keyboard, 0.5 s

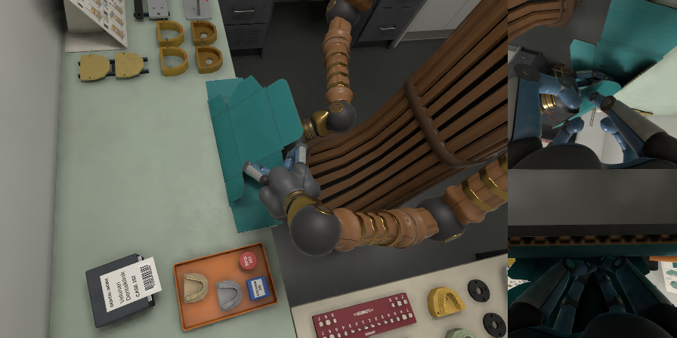R 68 760 378, -84 50 -19, -20 -62 -76, 0, tips 0 0 173, 11 4 179, -1 14 180, -13 1 180. L 142 670 281, -5 75 66, -37 59 -71, 13, tips 0 -2 178, 35 0 132, 0 -34 132, -34 0 132. Base. Camera 1624, 11 91 40, 99 -12 0

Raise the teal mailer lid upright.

R> middle 0 -4 -3 L> f1 w1 z2 thumb 0 2 1
